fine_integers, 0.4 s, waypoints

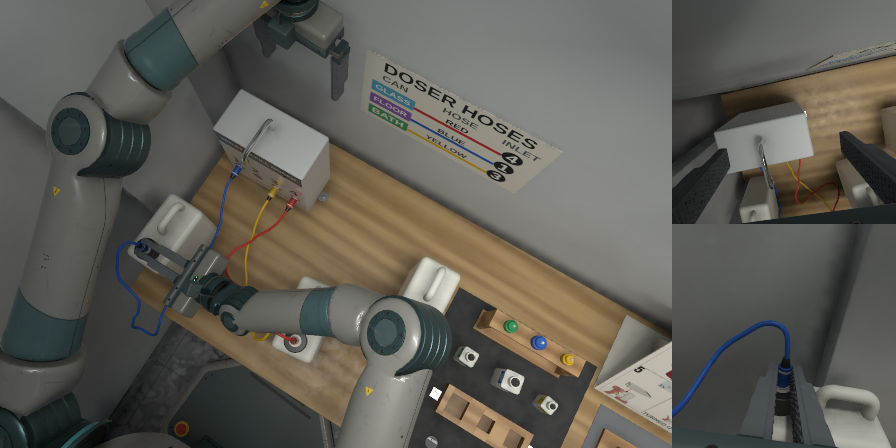R 358 360 1024, -8 96 -27, 100 8 0, 15. L 753 242 1263, 0 0 -100, 0 -100 0, 128. Camera 422 -56 2000, 20 13 -97, 57 -82 0
35767,36016,102370,-13454,-14506,-10118,1458,75343,24150,126292,31403,18,-36,12800

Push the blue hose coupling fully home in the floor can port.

35739,36001,102641,-13444,-14434,-10093,2558,75298,24115,126299,31414,19,-16,12800
